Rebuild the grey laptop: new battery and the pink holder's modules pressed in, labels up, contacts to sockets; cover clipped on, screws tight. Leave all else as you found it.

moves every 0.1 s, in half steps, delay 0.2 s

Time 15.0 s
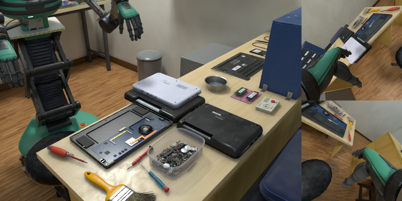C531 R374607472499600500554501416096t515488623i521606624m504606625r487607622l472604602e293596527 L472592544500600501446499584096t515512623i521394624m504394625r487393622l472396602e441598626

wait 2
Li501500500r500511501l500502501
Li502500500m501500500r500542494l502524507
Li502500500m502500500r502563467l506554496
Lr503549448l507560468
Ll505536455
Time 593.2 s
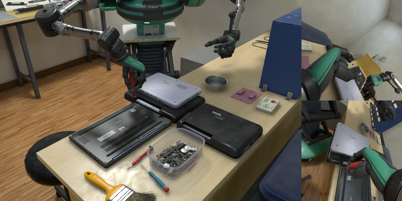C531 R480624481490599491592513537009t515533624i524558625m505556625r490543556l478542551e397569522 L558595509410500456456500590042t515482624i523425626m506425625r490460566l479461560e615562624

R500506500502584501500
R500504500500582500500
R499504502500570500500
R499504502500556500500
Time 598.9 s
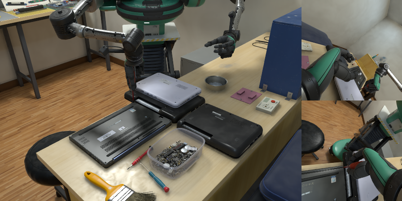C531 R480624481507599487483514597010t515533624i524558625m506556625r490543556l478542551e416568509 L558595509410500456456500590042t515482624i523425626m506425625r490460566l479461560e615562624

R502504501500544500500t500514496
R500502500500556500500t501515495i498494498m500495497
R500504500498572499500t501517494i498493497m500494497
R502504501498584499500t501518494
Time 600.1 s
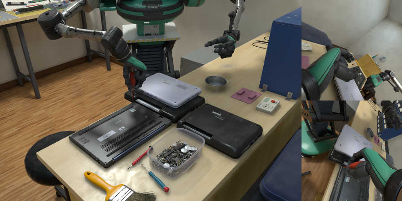C531 R480624481490599487582515555010t515533624i524558625m506557625r490543556l478542551e401572520 L558594509410500456456500590042t515482624i523425626m506425625r490460566l479461560e615562624

R499498502
R500498500
R501498498t501513496i499495499m499495498
R501500498
R501502498
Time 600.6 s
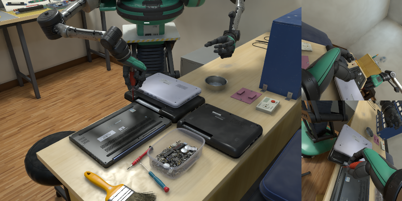C531 R480624481490599488583515554010t515533624i524558625m506557625r490543556l478542551e400572520 L558595508410500456456500590042t515482624i523425626m506425625r490460566l479461560e615562624

hold
R500502500i499494498
Rt501515495i499493497m500495497
Rt501517494m500494497
R500502500500502500500i498493497
R500502500500514500500
R500504500500530500500
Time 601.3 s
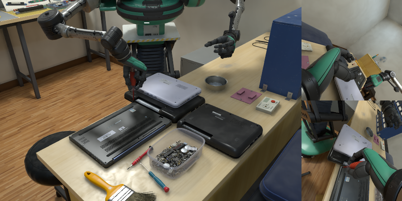C531 R481624481490599488583515554009t515533624i524558625m506556624r490543556l478542551e401572520 L558595509410500456456500590042t515482624i523425626m506425625r490460566l479461560e615562624

R500504497500546500500
R500504497500558500500
R498504496500572500500
R498504496500584500500
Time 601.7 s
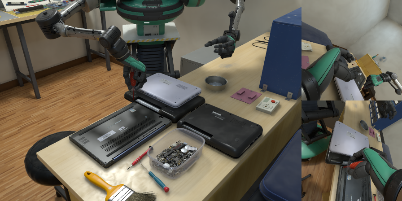C531 R481624481487599490593515532009t515533624i524558625m506556624r490543556l478542551e398572522 L558594509410500456456500590042t515482624i523425626m506425625r490460566l479461560e615562624

R498504496501586498500
R498504496501582498500
R498504499500570500500
R500504500500556500500
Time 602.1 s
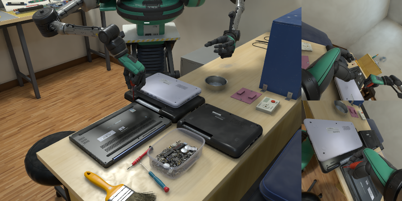C531 R480624480484599499596515476009t515533624i524559625m505556624r490543556l478542551e393571527 L558594509410500456456500590042t515482624i523425626m506425625r490460566l479461560e615562624

R500504500500532500500
R500504500500512500500
hold
hold
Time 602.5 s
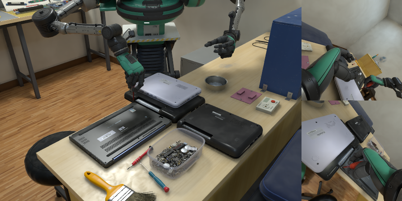C531 R480624480485599504583515446009t515533624i524558625m505556624r490543556l478542551e392572529 L558594509410500456456500590042t515482624i523425626m506425625r490460566l479461560e615562624

R500504500500502500500
R498504499500514500500
R497504500500530500500
R497504500500546500500
R496504499500558500500
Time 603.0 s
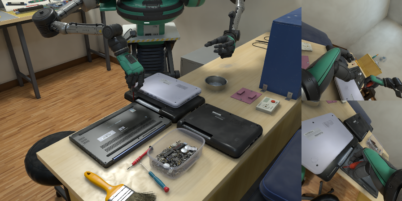C531 R480624480485599505579515440009t515533624i524558625m506556624r490543556l478542551e392572529 L558594509410500456456500590042t515482624i523425626m506425625r490460566l479461560e615562624

R496504499502570501500
R496504499502580501500
R497506500500586500500
R497504500500584500500
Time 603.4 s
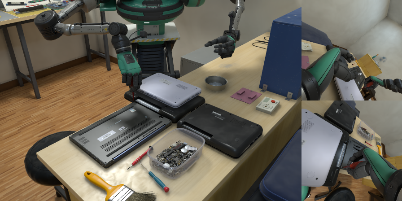C531 R480624480489599511545515412009t515533624i524559625m506556625r490543556l478542551e394575529 L558594509410500456456500590042t515482624i523425626m506425625r490460566l479461560e615562624

R497504500502572501500
R497504500502556501500
R499504502499532502500
R499504502499512502500
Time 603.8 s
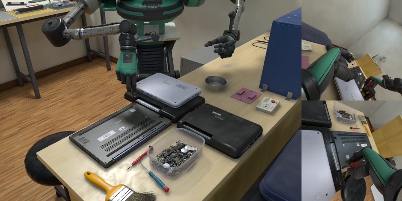C531 R479624480497599515492515401009t515533624i524559625m505556624r490543556l478542551e401581525 L558594509410500456456500590042t515482624i523425626m506425625r490460566l479461560e615562624

hold
R500504500
hold
R500496500
R500490500500494500500
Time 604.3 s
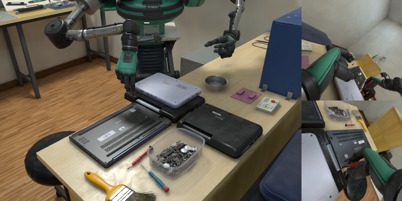C531 R479624480498599515483514402009t515533624i524559625m505556624r490543556l478542551e404583524 L558594509410500456456500590042t515482624i523425626m506425625r490460566l479461560e615562624

R503490500500458500500
R504494501500418500500
R503496503500398500500
R503498503498394499500e451460522
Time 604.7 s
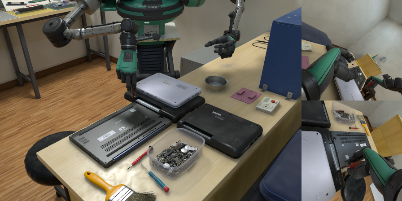C531 R480623480494599515503515401010t515533624i524559625m505556625r490543556l478542551e402581525 L558595508410500456456500590042t515482624i523425626m506425625r490460566l479461560e615562624

R503498503500392497500
R502498504500392497500
R500498503500394497500
R500498503500394497500
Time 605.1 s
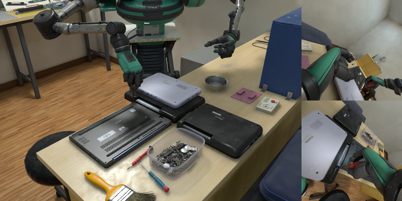C531 R480623481485599507571515431010t515533624i524559625m505556625r490543556l478542551e393574529 L558594509410500456456500590042t515482624i523425626m506425625r490460566l479461560e615562624

R500498503501394496500
R502498501501394496500
R502498501500392497500
R500498503500392497500
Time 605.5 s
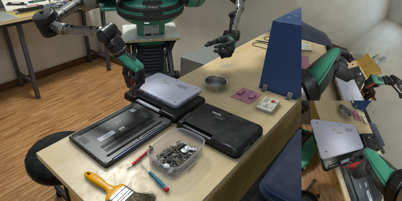C531 R480622481486599495599514500010t515533624i524559625m505556625r490543556l478542551e393572528 L558594509410500456456500590042t515482624i523425626m506425625r490460566l479461560e615562624

R500498503501394498500
R499500502501394498500e556496456
R497500500500392500500
R497500500502392501500
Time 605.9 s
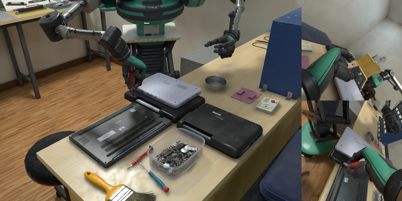C531 R480622481495599487571512569010t515533624i524559625m505556625r490543556l478542551e402574520 L558594508410500456456500590042t515482624i523425626m506425625r490460566l479461560e615562624

R499500502502394501500e559486462
R500500500502402501500e547462464
R498498499502436501500
R498498499
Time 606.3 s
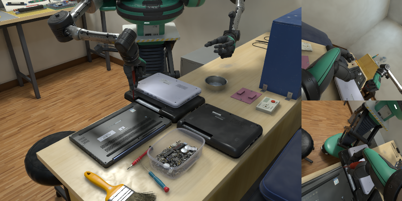C531 R480623481506599488503512599010t515533624i524559625m505556625r490543556l478542551e414572512 L558595508410500456456500590042t515482624i523425626m506425625r490460566l479461560e615562624

hold
hold
hold
hold
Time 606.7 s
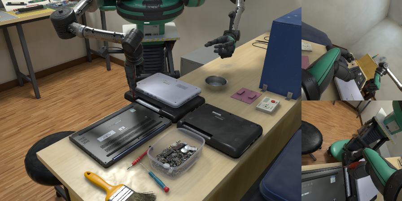C531 R480623481508599490484511598010t515533624i524559625m505556625r490543556l478542551e417568509 L558595508410500456456500590042t515482624i523425626m506425625r490460566l479461560e615562624

R500500500e498488496
R500502497e499484494
R498504496e498484496
R500506500e500490497
hold
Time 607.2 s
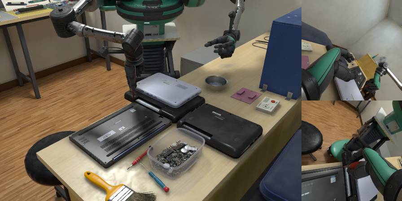C531 R480623481508599490484511598010t515533624i524559625m505556625r490543556l478542551e417566508 L558595509410500456456500590042t515482624i523425626m506425625r490460566l479461560e615562624

hold
hold
R498502499500506500500
R498502499500520500500
R501504498500536500500
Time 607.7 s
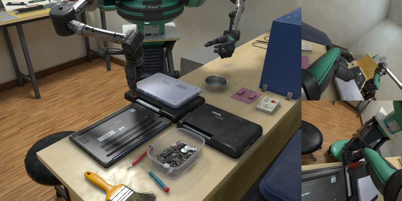C531 R480624481508599490484511598009t515533624i524559625m505556625r490543556l478542551e417565508 L558594509410500456456500590042t515482624i523425626m506425625r490460566l479461560e615562624

R500504500500550500500
R500504500500564500500
R500504500500580500500
R500504500500588500500
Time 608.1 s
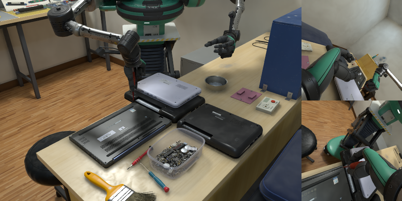C531 R480624481505599489507511599009t515533624i524559625m505556624r490543556l478542551e414566509 L558594509410500456456500590042t515482624i523425626m506425625r490460566l479461560e615562624

R500504500500586500500
R499504502500576500500
R499504502500564500500
R499504502500544500500
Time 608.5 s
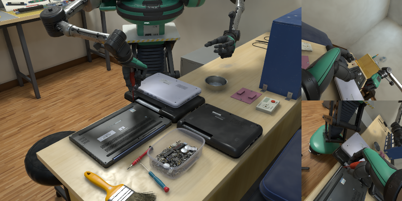C531 R480624480497599488561512578009t515533624i524559625m505556624r490543556l478542551e405567515 L558594509410500456456500590042t515482624i523425626m506425625r490460566l479461560e615562624

hold
hold
hold
R500504500500508500500
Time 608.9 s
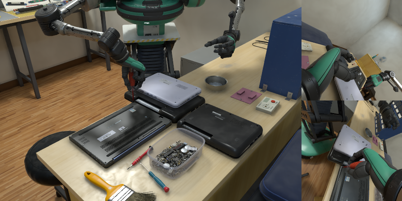C531 R480624481493599489583512554009t515533624i524559625m505556624r490543556l478542551e399568520 L558594509410500456456500590042t515482624i523425626m506425625r490460566l479461560e615562624

R500504500500522500500
R498504499502540501500
R498504499502552501500
R499504502500566500500
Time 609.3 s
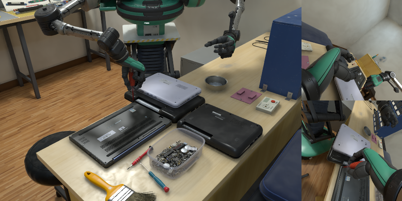C531 R480624481492599489587512548009t515533624i524559625m505556624r490543556l478542551e398567521 L558595509410500456456500590042t515482624i523425626m506425625r490460566l479461560e615562624

R499504502500578500500
R500506500500584500500
R500506500500582500500
R500504500500574500500
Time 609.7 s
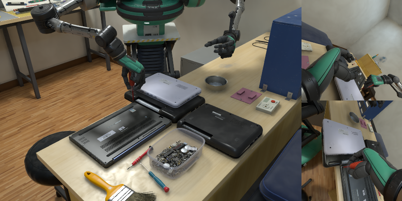C531 R480624480488599494599512505009t515533624i524559625m505556624r490543556l478542551e392567526 L558594509410500456456500590042t515482624i523425626m506425625r490460566l479461560e615562624

R500504500500564500500
R500504500500544500500
R500504500500522500500
hold
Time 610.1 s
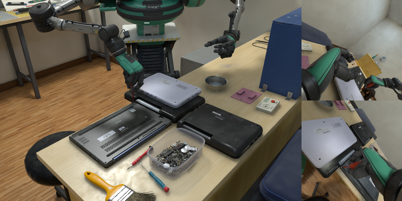C531 R480624480487599501588512453009t515533624i524559625m505556624r490543556l478542551e390567529 L558595509410500456456500590042t515482624i523425626m506425625r490460566l479461560e615562624

hold
R500504500500502500500
R499504502500514500500
R499504502500528500500
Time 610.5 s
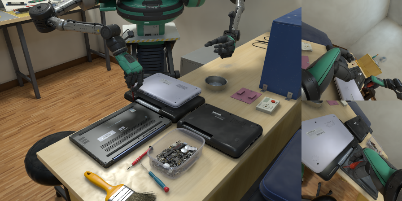C531 R480624480487599502582512445009t515533624i524559625m505556624r490543556l478542551e390567529 L558594509410500456456500590042t515482624i523425626m506425625r490460566l479461560e615562624

R500504500500544500500t500517494
R500506500502558501500
R500504500502570501500
R500506500500580500500
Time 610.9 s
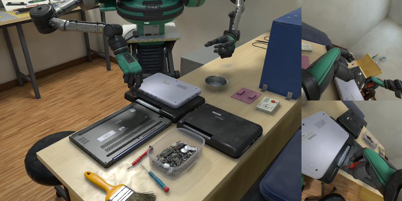C531 R480624480488599505567512426009t515533624i524559625m505556624r490543556l478542551e390568529 L558594509410500456456500590042t515482624i523425626m506425625r490460566l479461560e615562624

R499506502500584500500
R499504502500582500500
R500504500502572501500
R500504500502556501500
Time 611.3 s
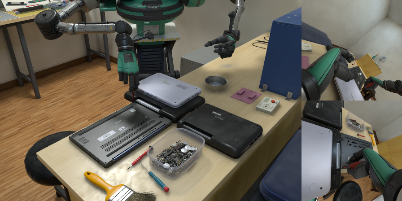C531 R479624481493599511517512402009t515533624i524558625m505556624r490543556l478542551e395573526 L558594509410500456456500590042t515482624i523425626m506425625r490460566l479461560e615562624

R502504501499532502500
R502504501499512502500
hold
hold
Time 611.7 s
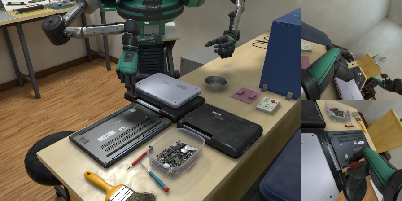C531 R480624481497599512483511402009t515533624i524558625m505556624r490543556l478542551e402578522 L558594509410500456456500590042t515482624i523425626m506425625r490460566l479461560e615562624

R500496500
R499488502500494500500
R500488500501458498500t500515495i499493498m501495498
R502494501501418498500t500512496i499494498m501496498e449464525
R500498503500398500500t500513496
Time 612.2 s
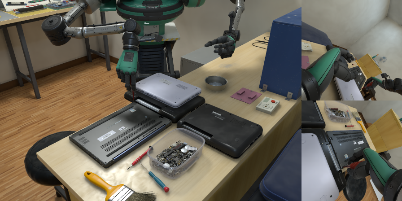C531 R480623481496599512485512402010t515533624i524559625m505557625r490543556l478542551e402578522 L558595508410500456456500590042t515482624i523425626m506425625r490460566l479461560e615562624

R500498503500394500500t501515495i498493498m500495497
R502498501500392497500t501516495i498492498m499494497
R500498500500392497500t501517494m499493497
R500498500500394497500
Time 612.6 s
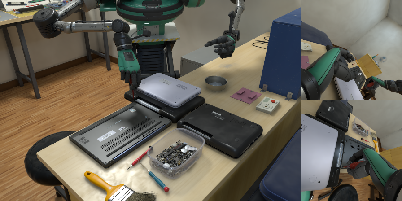C531 R480622481489599509548513413010t515533624i524559625m507557625r490543556l478542551e393571527 L558594509410500456456500590042t515482624i523425626m506425625r490460566l479461560e615562624

R500498500500394497500i498492497
R502498501500394497500
R500498503501392498500e528500469
R502498501501392498500
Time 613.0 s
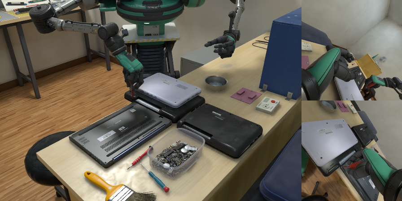C531 R479622481486599499595513471010t515533624i524558626m506557625r490543556l478542551e390568529 L558594509410500456456500590042t515482624i523425626m506425625r490460566l479461560e615562624

R500498500501392498500
R499498502501394498500
R499498502500394500500
R499500502500392500500e561494457
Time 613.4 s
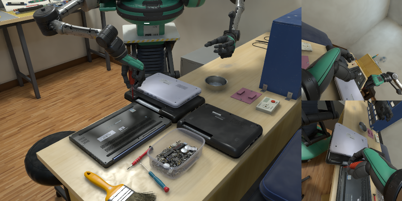C531 R480622481492599490588512546010t515533624i524558625m506557625r490543556l478542551e398569521 L558594508410500456456500590042t515482624i523425626m506425625r490460566l479461560e615562624

R499502502502392501500
R500500500500394503500
R500500500499400502500e554484469
R500500500499436502500
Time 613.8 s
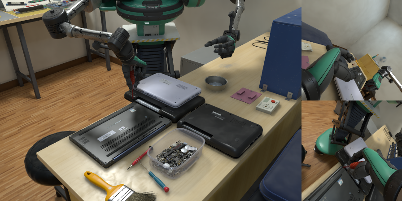C531 R480622481502599488531511594010t515533624i524558625m506557625r490543556l478542551e410569513 L558594508410500456456500590042t515482624i523425626m506425625r490460566l479461560e615562624

R500498500500476503500
R499500502502496501500
hold
hold
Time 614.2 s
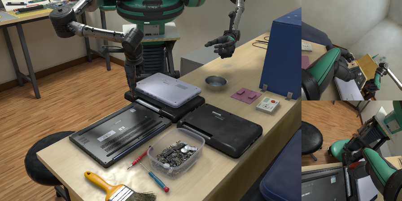C531 R480623481507599489484512598010t515533624i524558625m506557625r490543556l478542551e417566509 L558595508410500456456500590042t515482624i523425626m506425625r490460566l479461560e615562624

R501500498
R501502496
R500504497
R500506500
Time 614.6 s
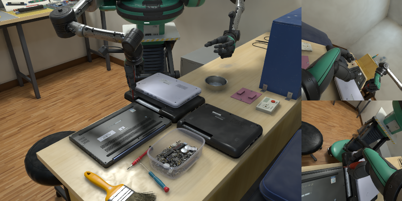C531 R480623481507599490484511598010t515533624i524558625m506557625r490543556l478542551e417567508 L558595508410500456456500590042t515482624i523425626m506425625r490460566l479461560e615562624

R500504500
Rt502517494
hold
hold
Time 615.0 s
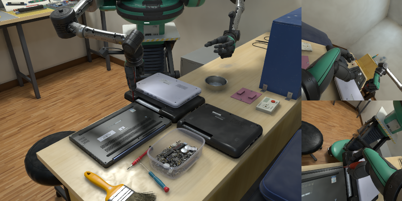C531 R480624481507599490484511598010t515533624i524558625m506557625r490543556l478542551e417567508 L558595508410500456456500590042t515482624i523425626m506425625r490460566l479461560e615562624

R500500500
hold
hold
R501502498
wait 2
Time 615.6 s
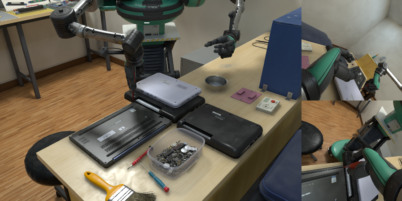C531 R480624481507599490484511598010t515533624i524558625m506557625r490543556l478542551e417567508 L558595509410500456456500590042t515482624i523425626m506425625r490460566l479461560e615562624

hold
R500502500500508500500
R500504500500520500500
R500504500500536500500
R501502498498550499500
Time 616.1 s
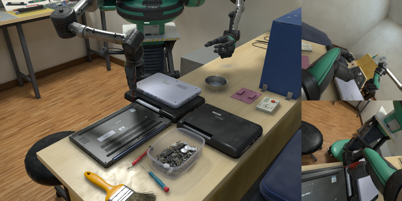C531 R480624481507599490486511598010t515533624i524558625m506557625r490543556l478542551e418567508 L558595509410500456456500590042t515482624i523425626m506425625r490460566l479461560e615562624

R500504500498564499500
R500504500500580500500
R500504500501588498500
R500504500501586498500
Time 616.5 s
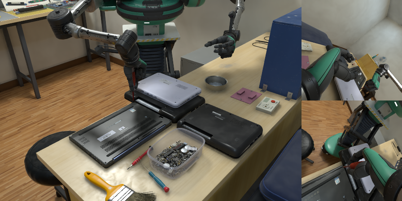C531 R480624481503599487519512597010t515533624i524559625m506557624r490543556l478542551e413569511 L558595509410500456456500590042t515482624i523425626m506425625r490460566l479461560e615562624

R499504502500578500500
R499504502500564500500
R499504502500542497500
R499504502501520498500
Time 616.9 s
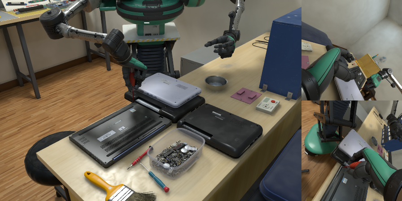C531 R480624480495599488571512569010t515533624i524558625m506556624r490543556l478542551e403570518 L558595509410500456456500590042t515482624i523425626m506425625r490460566l479461560e615562624

R499504502500506500500
hold
hold
R499504502500508500500
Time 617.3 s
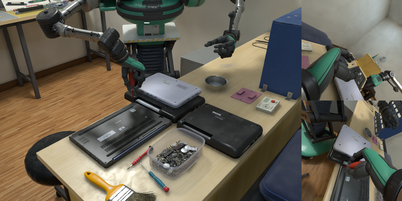C531 R480624480493599489583512554009t515533624i524558625m505556624r490543556l478542551e400570520 L558595509410500456456500590042t515482624i523425626m506425625r490460566l479461560e615562624

R500504500500522500500
R500504500502538501500
R499504502503552500500
R499506502500566500500
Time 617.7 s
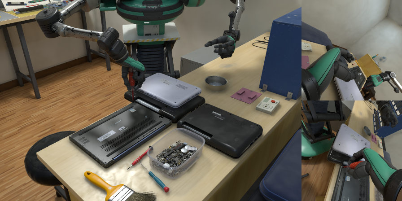C531 R480624480492599489587512548009t515533624i524558625m506556624r490543556l478542551e398570521 L558595509410500456456500590042t515482624i523425626m506425625r490460566l479461560e615562624

R499506502500578500500
R499504502500584500500
R500504500501584498500i498491497m500495498
R500506500501576498500
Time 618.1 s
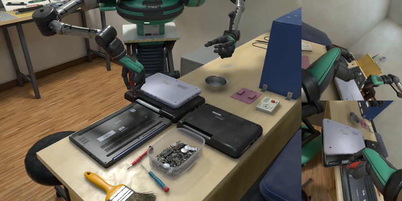C531 R480624480488599494599512505009t515533624i524558625m505556624r490543556l478542551e393569526 L558594509410500456456500590042t515482624i523425626m506425625r490460566l479461560e615562624

R502506501500564500500
R502504501500544500500
R500504503500522500500
hold
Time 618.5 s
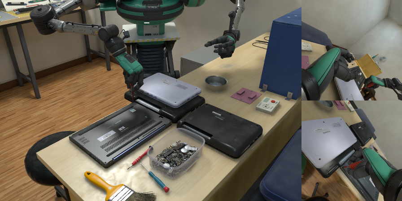C531 R480624480487599501587512453010t515533624i523558625m505556624r490543556l478542551e390569530 L558594509410500456456500590042t515482624i523425626m506425625r490460566l479461560e615562624

hold
R500504500503502500500
R500506500503514500500
R499506502500530500500
